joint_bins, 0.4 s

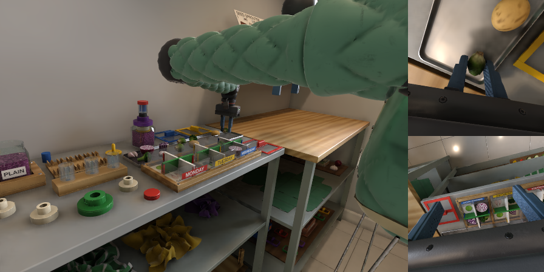R joints 98 37 -79 144 -74 95 -72, 410 -62 1109, 0 0 -100, 0 100 0, 110. L joints 87 -4 -100 69 90 -79 1, 789 -296 866, 0 0 -100, 96 29 0, 26. Torso joints 658. Base. Camera 112 603 1164, 65 -71 -29, -72 -69 6

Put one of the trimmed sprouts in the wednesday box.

128 128 128 128 128 128 128 255 131 129 131 130 129 125 129 56 128 128 128 128
